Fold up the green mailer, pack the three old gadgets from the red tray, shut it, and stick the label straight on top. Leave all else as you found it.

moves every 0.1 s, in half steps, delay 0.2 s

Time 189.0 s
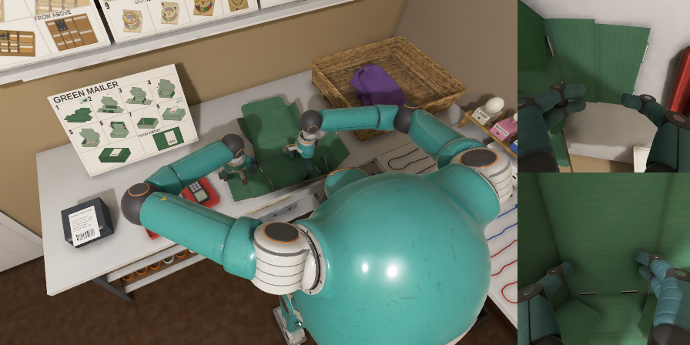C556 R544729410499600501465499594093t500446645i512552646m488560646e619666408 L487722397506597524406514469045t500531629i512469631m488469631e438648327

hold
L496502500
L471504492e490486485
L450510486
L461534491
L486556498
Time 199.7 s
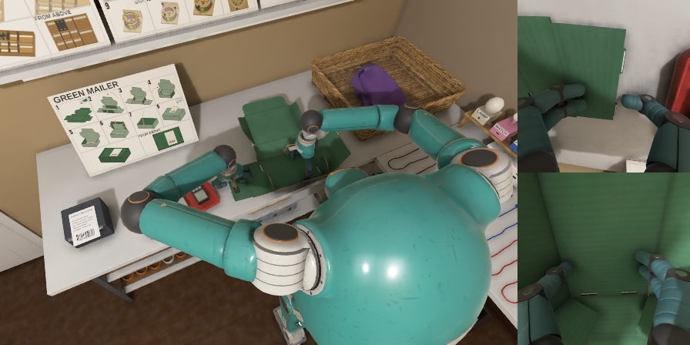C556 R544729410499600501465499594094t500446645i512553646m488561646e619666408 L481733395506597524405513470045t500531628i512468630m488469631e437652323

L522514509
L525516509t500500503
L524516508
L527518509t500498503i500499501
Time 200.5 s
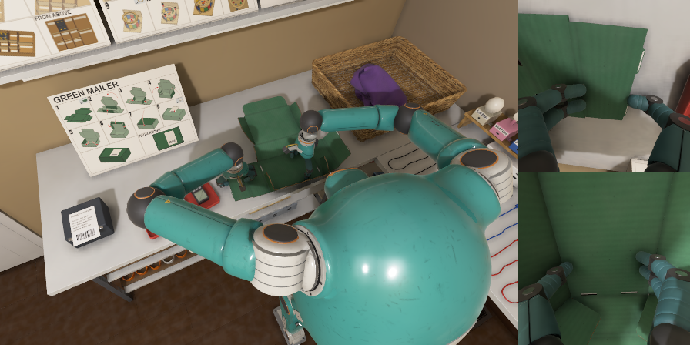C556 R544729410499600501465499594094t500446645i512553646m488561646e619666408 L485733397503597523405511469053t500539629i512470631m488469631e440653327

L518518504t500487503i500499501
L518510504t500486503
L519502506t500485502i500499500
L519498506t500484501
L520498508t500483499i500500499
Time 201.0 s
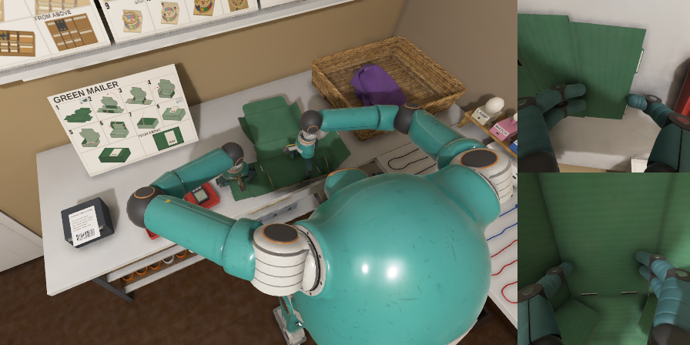C556 R544729410499600501465499594094t500446645i512553646m488561646e619666408 L484732396503597523405510469052t500538632i512469631m488469631e439652327

L520496508t500482497
L521494510
L522490509t500481494
L523486510t500480492
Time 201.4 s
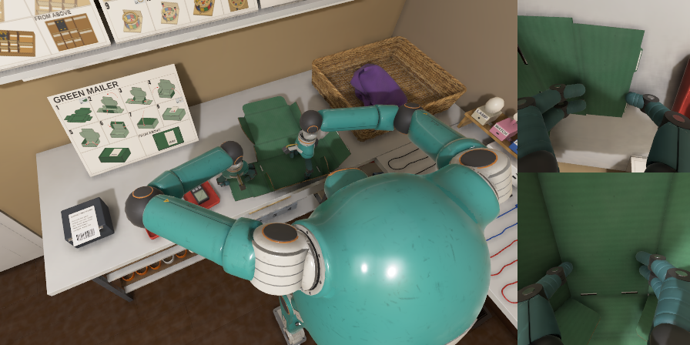C556 R544729410499600501465499594094t500446645i512553646m488561646e619666408 L485731396504597523406511469051t500538635i512469631m488469631e439652327

L525486509t500479491
L526486511t500479490
L510494506t500497496
Lt500510501
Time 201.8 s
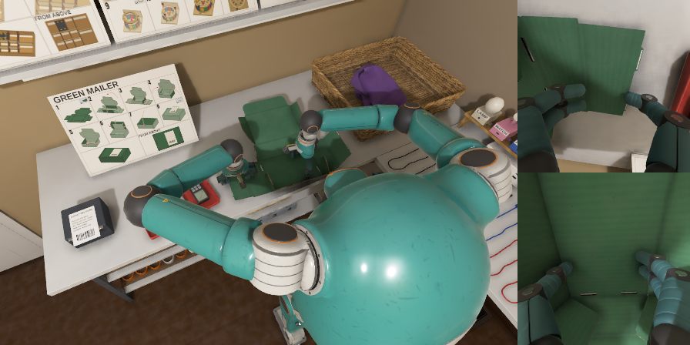C556 R544729410499600501465499594095t500445645i512553646m488560646e619666408 L487728397506597524406513470041t500527632i512469630m488469631e439651327

Lt500512503
Lt500509502
L498500501
L498484501
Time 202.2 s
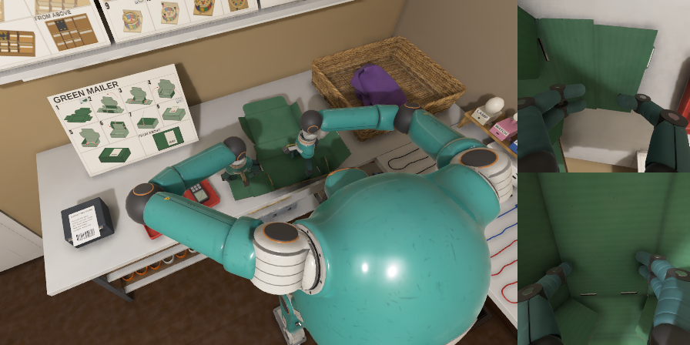C556 R544729410499600501465499594095t500445645i512553646m488561646e619666408 L489727398507597524406514470041t500527629i512469630m488469631e439651328

L498470501
L498478501
hold
hold
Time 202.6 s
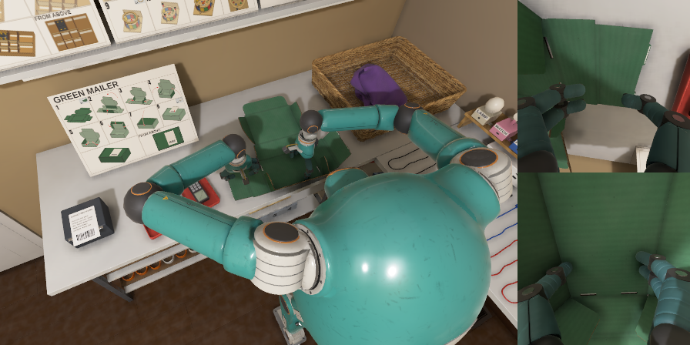C556 R544729410499600501465499594095t500445645i512553646m488560646e619666408 L488723398507597524406514470045t500532630i512469630m488469631e439649328

hold
L500500504495488494500
L500498504488476486500
L500498504485470483500
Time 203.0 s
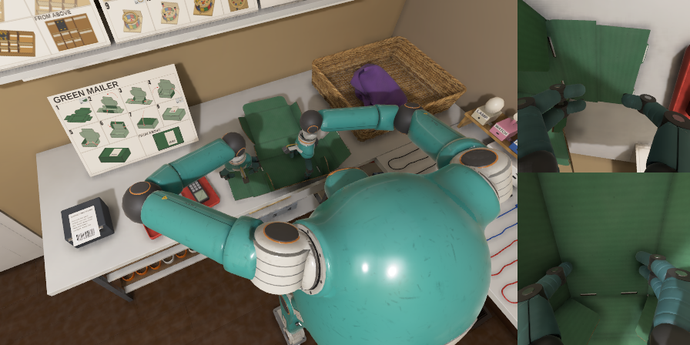C556 R544729410499600501465499594095t500445645i512553646m488561646e619666408 L488722397507597524406514469046t500532630i512469630m488469631e439648328

L498498505485470485500
L500496504487470484500
L500496504487472484500
L500498504487472484500
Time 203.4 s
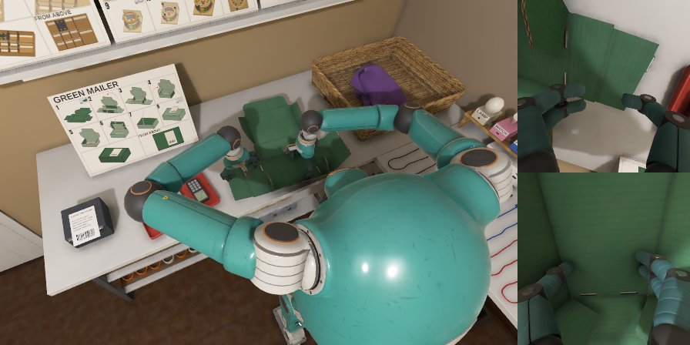C556 R544729410499600501465499594095t500445645i512553646m488561646e619666408 L489720398515598516419522445046t500532630i512469630m488469631e439649328

L500498504487470484500
L500498504486470482500e500498500
L498498505486470482500
L498496505487472484500
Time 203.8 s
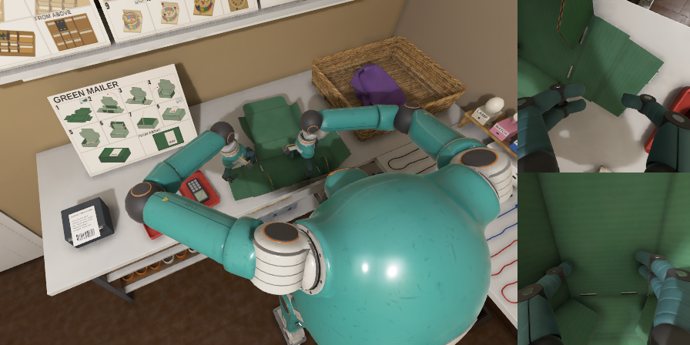C556 R544729410499600501465499594095t500445645i512553646m488561646e619666408 L489719398524597511434524429046t500532630i512469630m488469631e439650328

L499498503485472485500
L498498505485472485500
L500498504487472484500
L499496503487470484500
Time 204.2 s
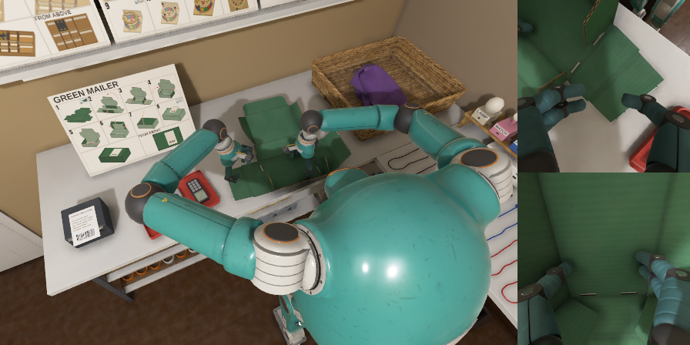C556 R544729410499600501465499594095t500445645i512553646m488561646e619666408 L489718399533594508455523414046t500532630i512469630m488469631e439650328

L497496504487470484500
L499498503487470484500
L500498504486470482500
L498498505486472482500
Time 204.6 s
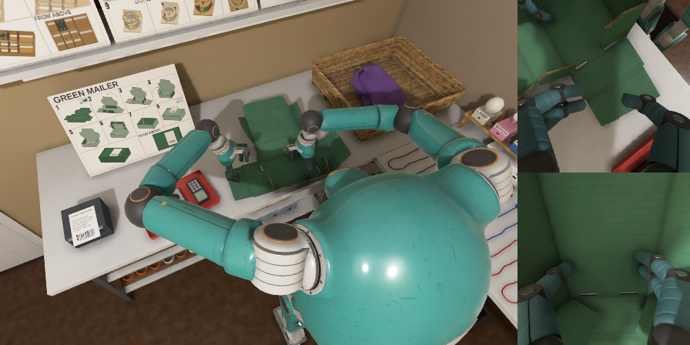C556 R544729410499600501465499594095t500445645i512553646m488561646e619666408 L490717399543590508478519404046t500532630i512469630m488469631e439652327

L500498504487472484500
L500496504487470484500
L499498503487470484500
L499498503487472484500
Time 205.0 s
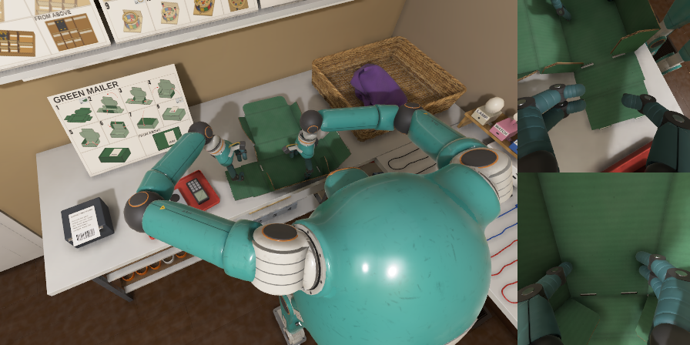C556 R544729410499600501465499594095t500445645i512553646m488561646e619666408 L490716400553584510502511401046t500532630i512469630m488469631e438653325

L499496503488474486500
L499500503493484490500
L499502503
hold
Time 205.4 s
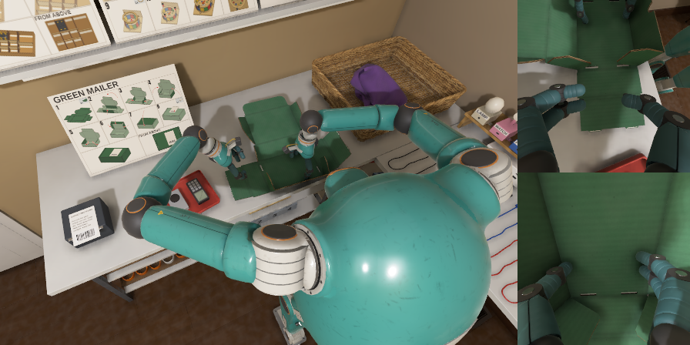C556 R544729410499600501465499594095t500445645i512553646m488561646e619666408 L490714400560579514523500403046t500532630i512469630m488469631e437655321

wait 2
Lt500509505i500491506m500491506
Lt500532509i500467511m500467511
Lt500555503i500443504m500443504
Lt500555493i500442493m500441493
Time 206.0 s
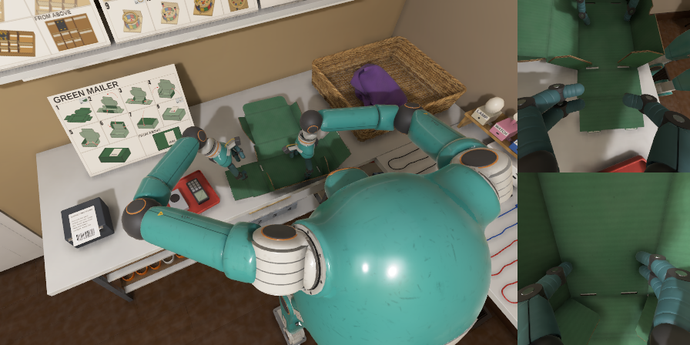C556 R544729410499600501465499594095t500445645i512553646m488561646e619666408 L490714400560579515523500403055t500537633i512464634m488464634e437655321

Lt500538489m500462489
Lt500518490m500482490
Lt500509494i500493495m500494495
hold
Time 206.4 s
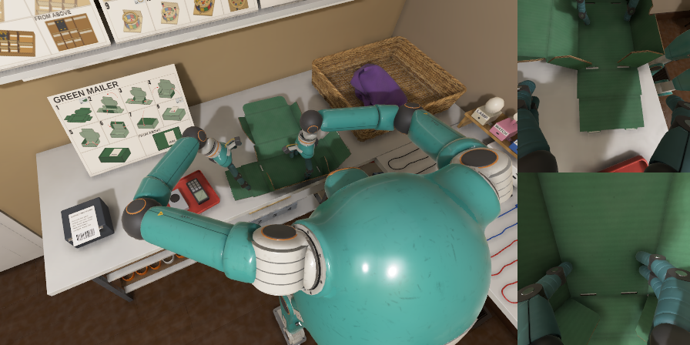C556 R544729410499600501465499594095t500445645i512553646m488561646e619666408 L490714400560579515523500403126t500596630i512403632m488402632e437655321

L501506502499500498500
L509524509501504488500
L519542515502508478500e523544518
L524552519504510473500e530556523
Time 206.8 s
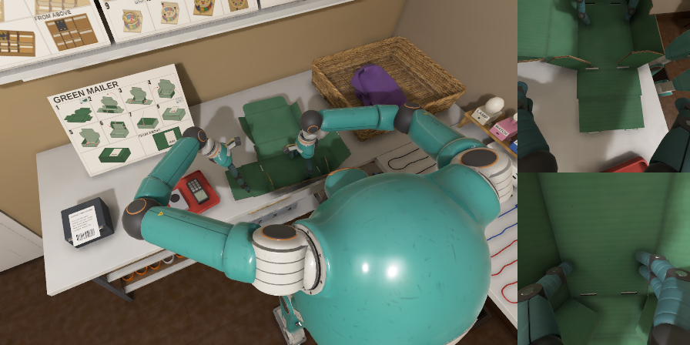C556 R544729410499600501465499594095t500445645i512553646m488561646e619666408 L491715401561578514523500403126t500602626i512398629m488398629e438655321

L524550519506510472500e535558525
L523542515505506479500
L523526515503502487500
L524522512501500488500
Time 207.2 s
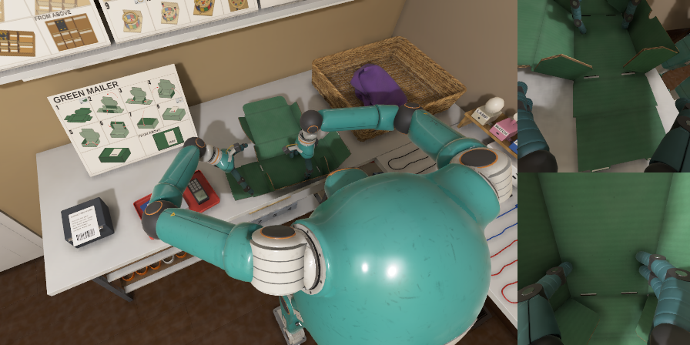C556 R544729410499600501465499594095t500445645i512553646m488561646e619666408 L496725404576564512516500401126t500602626i512398629m488398629e444667326

L524520512501500488500
L523514510502500490500
L523508510501500493500
L525504509501500493500
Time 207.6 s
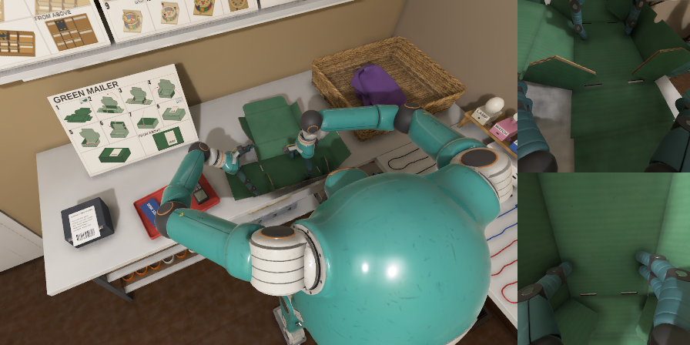C556 R544729410499600501465499594095t500445645i512553646m488561646e619666408 L502729407581557512515500401126t500602626i512398629m488398629e449673329

L524502508501500493500
L519500493
L515500477500500496500
L510500468500500496500
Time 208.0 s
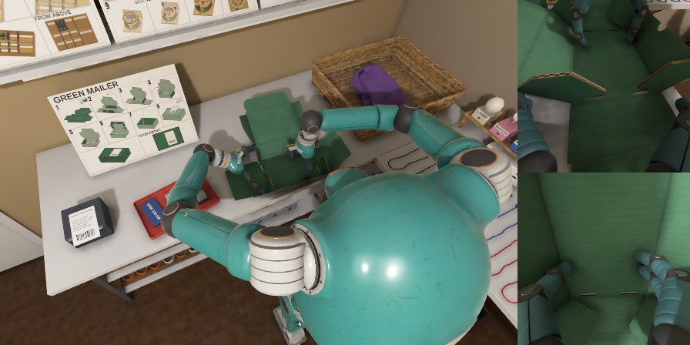C556 R544729410499600501465499594095t500445645i512553646m488561646e619666408 L507730408584553513515500401126t500602626i512398629m488398629e452676330

L510500468500500496500
L514500484501492497500
L520502499501482497500
L521504505500478500500e489500479
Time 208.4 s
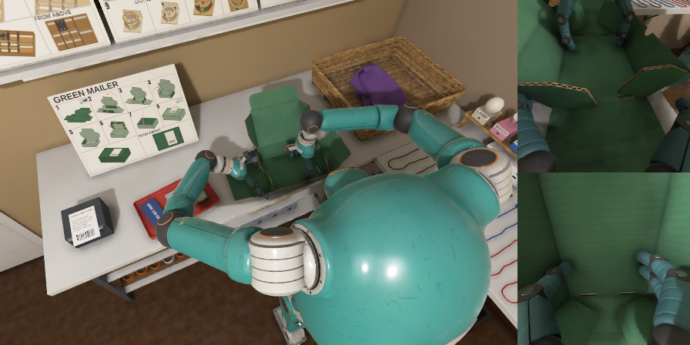C556 R544729410499600501465499594095t500445645i512553646m488561646e619666408 L510729402585550514517500401126t500602626i512397628m488398629e449677324

L520504508498480501500
L514504506500488500500
hold
hold
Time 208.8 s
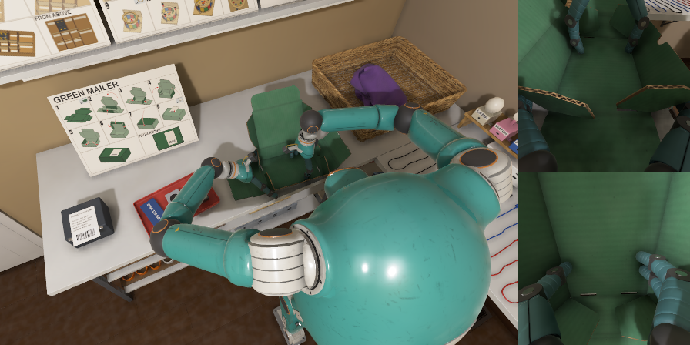C556 R544729410499600501465499594095t500445645i512553646m488561646e619666408 L513729403582550528532500405126t500602626i512397628m488398629e447678319

hold
L504500503t500492508m500510506
Lt500488510m500513508
L503498505t500491507m500513508
L504498507t500503497m500511508
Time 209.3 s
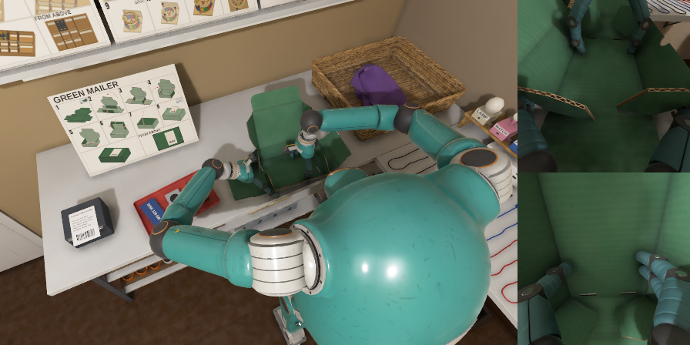C556 R544729410499600501465499594095t500445645i512553646m488561646e619666408 L513729403582550529533500406126t500599629i512397628m488403632e447678318

L503496510t500497502i500503502m500500499
L503496510t500493505i500505504m500499499
L504496507t500490507i500503503m500498498
L504496507t500493505i500501501m500501500
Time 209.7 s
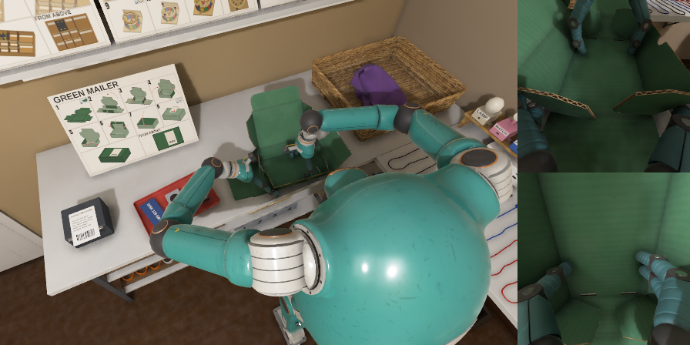C556 R544729410499600501465499594095t500445645i512553646m488561646e619666408 L513729404582550528533500405126t500596631i512399629m488412638e447678318

Lt500496503i500502502m500501500
Li500503502
hold
hold
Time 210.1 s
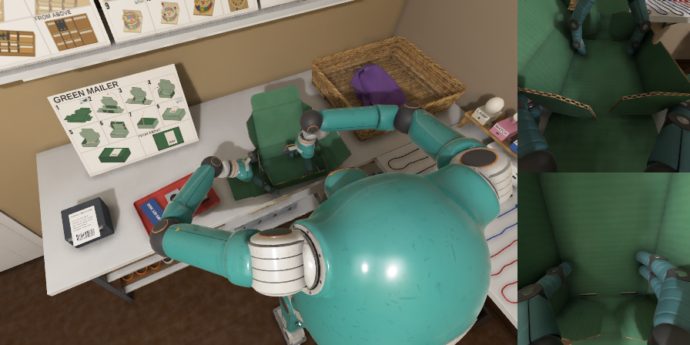C556 R544729410499600501465499594095t500445645i512553646m488561646e619666408 L513728404582550528532500405126t500592634i512400630m488412637e447678319

R501510493t500508501i500491501m500494501
R501486493t500518501i500484501m500486502
R498444496t500528498i500475499m500478502
R498406501t500526497i500478498m500479501 Lt500497502i500503503m500501501
R504396500499498498500t500520495i500483497m500482498 Li500504503
R511408499497492499500t500483502i500499501m500501499 Li500504503m500502501
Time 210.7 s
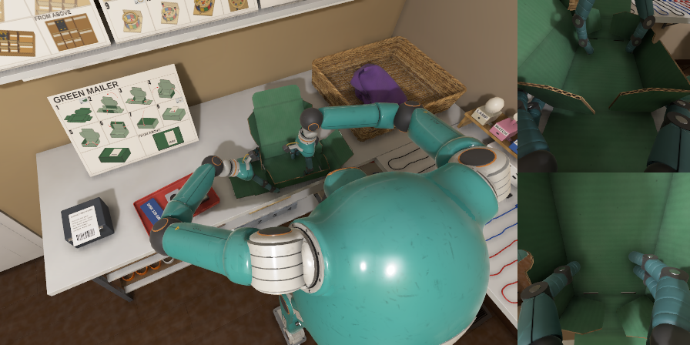C556 R544724409500600500465500594065t500462645i512540647m488549648e619664410 L513728405582550528532500405126t500590636i512400630m488412637e447678319

R512440501499482503500t500486503m500498499 L500504500t500497502i500504503m500503502
R512476501502472504500t500495502i500503502m500498500 Lt500496502i500504502m500504502
R509496500501478502500t500504500i500502501m500494500 Lt500495502i500504502m500504502
Ri500501500 Lt500495502i500504502m500504502
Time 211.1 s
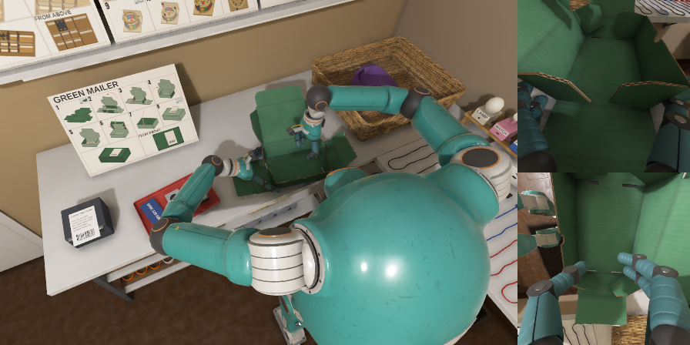C556 R546704409499600501459499591053t500464645i512529646m488537647e621654412 L513727405582550528532500405126t500588637i512403633m488414638e447677319

Rt500501500 Lt500494503i500504502m500503502
R500500500500500500500 L500500500t500494503i500504502m500503502
R500500500500498500500 Lt500494504i500504503m500504502
R506498503501486502500 L501502497t500493504i500506503m500506503
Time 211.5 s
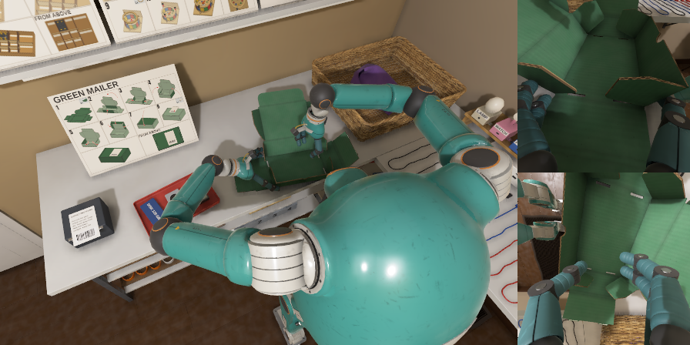C556 R547703410498600501450498587047t500467645i512531647m488532647e623653413 L513727405582550528532500405126t500582639i512408635m488418640e447677319

R512498505501472502500 L500504496t500492504i500507504m500506504
R516496505502466504500 Lt500491504i500509504m500507504
R517496502502466504500 Lt500490504i500512506m500509504
R521494501502464504500 Lt500494503m500506503
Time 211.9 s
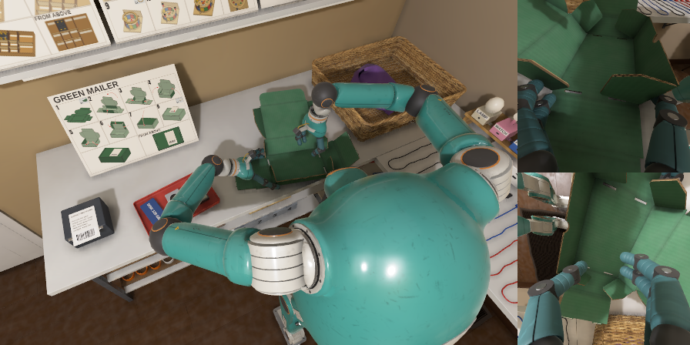C556 R548702410497600501441497581047t500468645i512531647m488532647e625652413 L513727404582550528532500405126t500575644i512414638m488423643e447677319

R519494502500464504500 Lt500501500i500504503m500500501
R519494502502464504500 Lt500501500i500505503m500505502
R519494502502464504500 Lt500509497i500500501m500494498
R519494502502464504500 Li500501502m500496499
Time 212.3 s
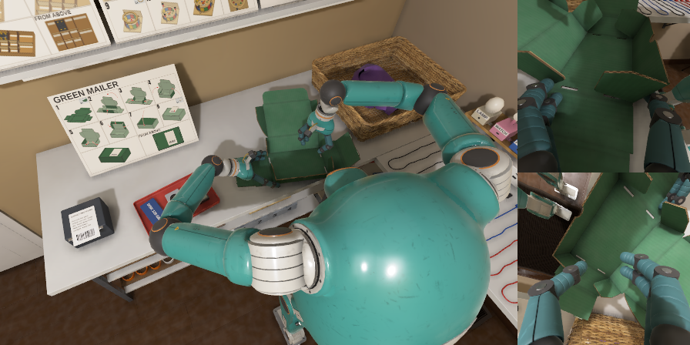C556 R552701411493600501420494559047t500468645i512531647m488532647e632651413 L513727404582550528532500405124t500568647i512423644m488429647e447677319

R520496503502464504500 Lt500513495i500494498m500488495
R514496502502470504500 Lt500509496
R507498501
hold
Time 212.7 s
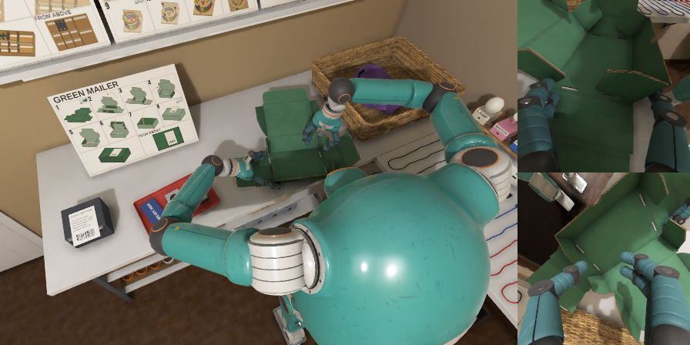C556 R556699411490599500407490535047t500468645i512531647m488532647e638649412 L513727404582550528532500405126t500579644i512422644m488423645e447677319

R500500500500500500500 L500500500i500499499
hold
Lt500498501i500501501m500501501
R496506497504492498500 L492498497t500506495i500493495m500493495
